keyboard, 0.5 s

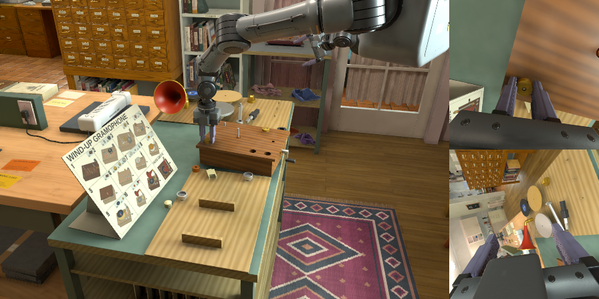R 330 454 1673, -63 47 61, 39 88 -27, 94. L -69 692 1326, 0 100 -1, 97 0 -23, 27. Base. Camera 798, 0 49 87, 100 1 0

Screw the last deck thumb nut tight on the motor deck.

L> a1 r1 e50 x5
